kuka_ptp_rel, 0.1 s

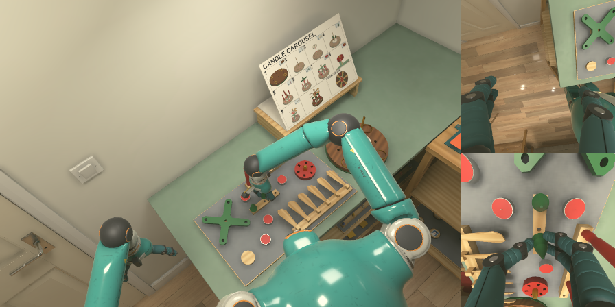R joints 118 30 -108 93 110 -64 57, 438 -9 75, 3 -9 -100, 94 35 -1, 13, tips 0 -14 145, 12 16 147, -12 17 147. L joints 115 117 -76 121 -61 108 -58, 270 418 314, 1 1 -100, 0 -100 -1, 126, tips 0 75 145, 12 -74 147, -12 -74 147. Torso joints 477. Base. Camera -161 193 1286, 56 -11 -82, -38 -92 -14

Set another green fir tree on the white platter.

R: PTP_REL {A1 0.19, A2 2.56, A3 -0.26, A4 1.13, A5 0.35, A6 -0.18, A7 1.76}
R: GRIP(0.0)
L: PTP_REL {A1 0.03, A2 -0.06, A3 0.04, A4 0.04, A5 0.04, A6 0.03, A7 0.12}
